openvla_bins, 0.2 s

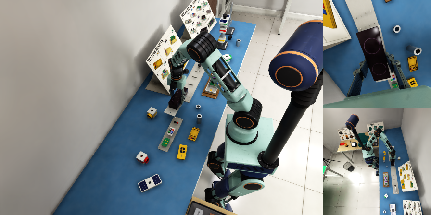R 96 -56 1488, 7 63 77, 87 34 -36, 55. Base. Camera 2036, -8 -63 -77

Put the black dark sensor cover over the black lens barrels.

162 105 142 128 126 126 82 128 128 128
